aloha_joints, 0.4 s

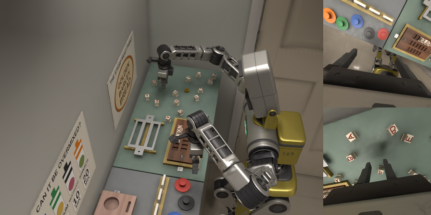R joints 98 55 -84 77 92 -104 30, 498 -366 73, -1 1 -100, -13 -99 -1, 35. L joints 155 50 -117 106 -45 104 -124, 325 229 242, 0 0 -100, 7 -100 0, 110. Torso joints 367. Base. Camera 345 1084 1382, 8 -70 -71, -99 -10 -2
[2.708, 0.867, -2.043, 1.852, -0.791, 1.821, -2.165, 1.00, 1.717, 0.965, -1.464, 1.348, 1.612, -1.813, 0.520, 0.32, 0.367, 0.000, 0.000, 0.000]

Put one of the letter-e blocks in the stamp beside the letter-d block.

[2.708, 0.867, -2.043, 1.852, -0.791, 1.821, -2.165, 1.00, 1.687, 0.945, -1.463, 1.003, 1.516, -1.776, 0.610, 0.32, 0.367, 0.000, 0.000, -0.001]
